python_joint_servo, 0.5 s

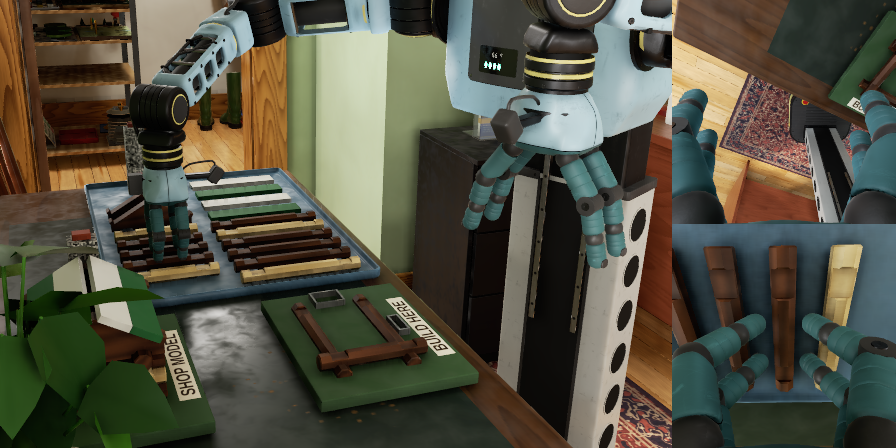R joints 81 65 -102 88 87 -69 -39, 483 -385 41, 0 0 -100, 45 89 0, 27, tips 19 -21 131, 19 22 131, -19 21 131, -19 -22 131. L joints 101 52 -91 92 -83 97 -50, 507 263 255, 0 0 -100, 0 -100 0, 112, tips 19 66 131, 19 -66 131, -19 -66 131, -19 66 131. Torso joints 695. Base. Camera 1165 617 527, -68 -64 -35, -69 72 1
right.servo_j([1.414, 1.136, -1.784, 1.532, 1.512, -1.208, -0.687])
right.gripper.move(0.027)
right.move_thumb(0.019, -0.021, 0.131)
right.move_index(0.019, 0.022, 0.131)
right.move_middle(-0.019, 0.021, 0.131)
right.move_ring(-0.019, -0.022, 0.131)
left.servo_j([1.760, 0.914, -1.588, 1.608, -1.449, 1.699, -0.871])
left.gripper.move(0.112)
left.move_thumb(0.019, 0.066, 0.131)
left.move_index(0.019, -0.066, 0.131)
left.move_middle(-0.019, -0.066, 0.131)
left.move_ring(-0.019, 0.066, 0.131)
torso.move(0.695)
base.move(0.000, 0.000, 0.000)

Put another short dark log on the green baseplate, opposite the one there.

right.servo_j([1.408, 1.107, -1.839, 1.496, 1.522, -1.148, -0.692])
right.move_thumb(0.019, -0.022, 0.131)
left.servo_j([1.760, 0.915, -1.588, 1.609, -1.449, 1.698, -0.870])
